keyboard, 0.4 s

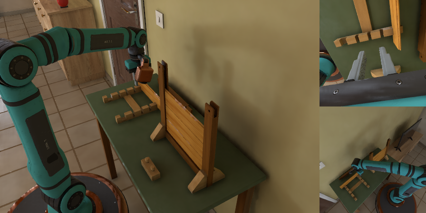R -132 701 1141, 0 100 0, 88 0 47, 28. Base. Camera 1585, -3 60 80, 100 5 0

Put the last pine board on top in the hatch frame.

> d16 f27 w77
